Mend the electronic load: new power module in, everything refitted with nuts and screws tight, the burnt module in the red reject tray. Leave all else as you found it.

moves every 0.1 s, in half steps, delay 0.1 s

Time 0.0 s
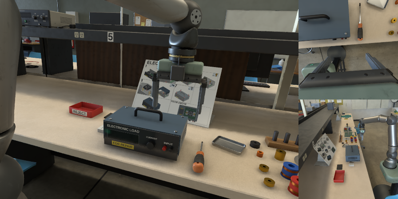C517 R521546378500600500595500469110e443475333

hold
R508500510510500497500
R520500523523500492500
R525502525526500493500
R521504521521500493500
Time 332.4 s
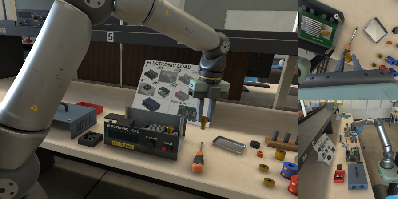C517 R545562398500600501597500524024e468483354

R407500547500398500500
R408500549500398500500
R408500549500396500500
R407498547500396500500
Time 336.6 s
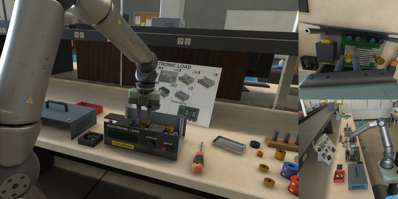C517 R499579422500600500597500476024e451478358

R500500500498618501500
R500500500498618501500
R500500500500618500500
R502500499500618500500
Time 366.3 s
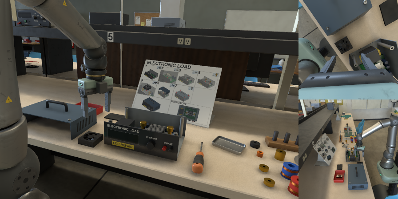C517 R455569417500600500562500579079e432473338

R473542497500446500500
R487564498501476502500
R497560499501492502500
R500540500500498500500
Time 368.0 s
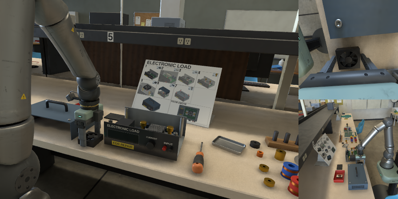C517 R450596416500600500532500595079e436475352

R500498500500500500460
R500500500500500500460
R500500500500500500460
R500500500500500500490
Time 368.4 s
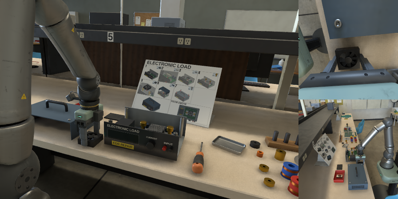C517 R450596416500600500532500595067e436475352

R500500500500500500490
R500500500500500500490
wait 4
R500476500
R500448500
R500420500
R502404499
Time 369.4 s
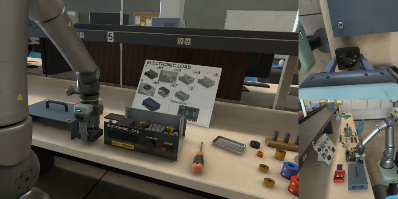C517 R450588416500600500532500595067e435474348

R509406500
R523418501
R554450502
R584480503
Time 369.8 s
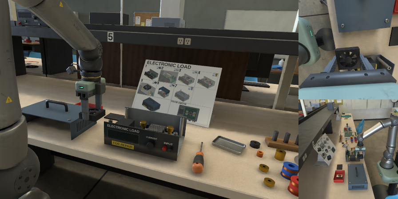C517 R454569416500600500532500595067e431473337

R601496505
R605498503
R606500501
R605502503
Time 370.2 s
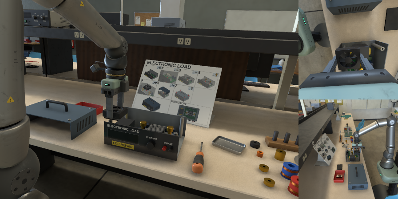C517 R476567417499600500532501595067e435474343

R605500503
R605500503
R602500503
R596504504
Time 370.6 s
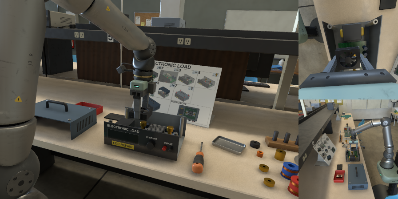C517 R499567418499600500532501595067e443476352

R565514502
R532526500502498499500
R509524500
R502520499
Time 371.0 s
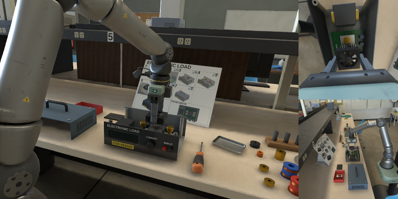C517 R511571418500600500531500595067e451478359

R498516501
R498512501
R500506500
hold
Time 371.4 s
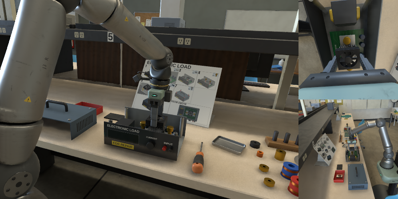C517 R511574418500600500531500595067e452479360

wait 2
R500502500
R500506500499502498500
R500510500
R500510500
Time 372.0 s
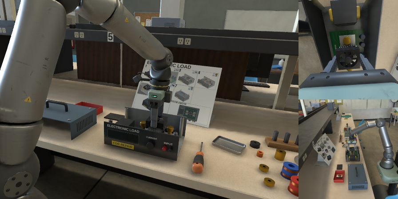C517 R511575418500600500532500595067e452479361

R500510500
R500510500
R500510500
R500510500
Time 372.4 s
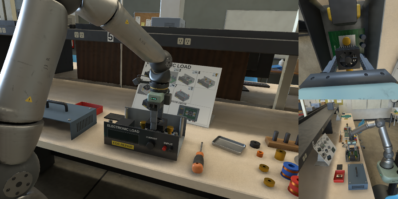C517 R511577418501600500532500595067e452479361

R500508500
R500508500
R500510500
R500512500
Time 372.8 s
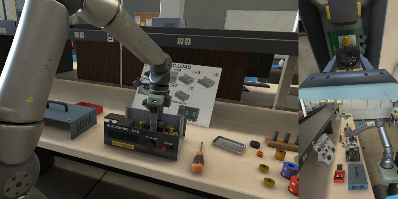C517 R511579418500600500532500595067e453480362

R500500500
hold
hold
hold
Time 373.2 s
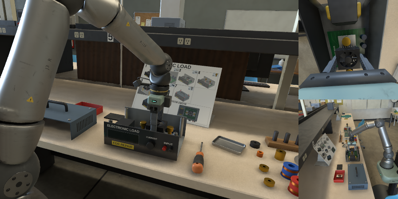C517 R511579418500600500532500595067e453480362

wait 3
R501502502
R499502503
hold
R498504501
